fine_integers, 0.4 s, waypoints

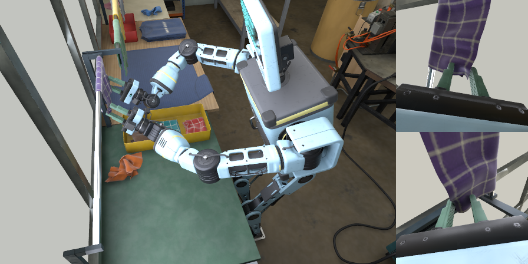R 723 -302 335, 84 -17 52, -53 -2 85, 33. L 710 -114 337, 81 -30 50, 53 3 -85, 33. Base. Camera 522 714 1086, -14 -65 -75, -98 19 2
72309,-30164,33525,9055,6498,13574,3256,70986,-11403,33708,-5661,10303,-15338,3256,0,0,0

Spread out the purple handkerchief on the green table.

72330,-30073,33470,9055,6514,13572,1707,70998,-11312,33724,-5661,10296,-15327,1707,-5,15,1
